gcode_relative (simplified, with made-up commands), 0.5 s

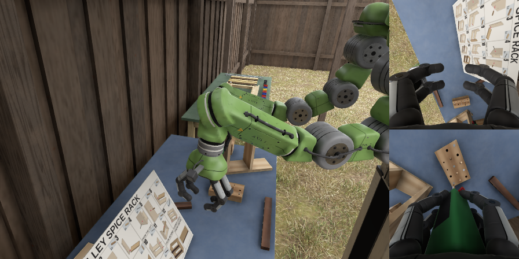R 571 -74 207, 1 3 -100, 41 91 3, 18, tips 19 -16 145, 18 18 145, -18 18 146, -18 -18 145. L 513 429 337, 9 5 -99, 97 -22 8, 35, tips 18 26 130, 18 -25 130, -18 -25 131, -18 26 131. Base. Camera 382 933 790, 26 -86 -43, -95 -30 3

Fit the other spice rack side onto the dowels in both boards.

T1 G91 G1 X1.8 Y2.8 Z-28.1 A0.0 B0.0 C0.0 S2.9
T1 M100 (middle) 0.0 0.0 -1.0
T1 M100 (ring) 0.0 0.0 -1.0
T2 G91 G1 X0.0 Y0.0 Z0.0 A0.0 B0.0 C0.0 S34.7
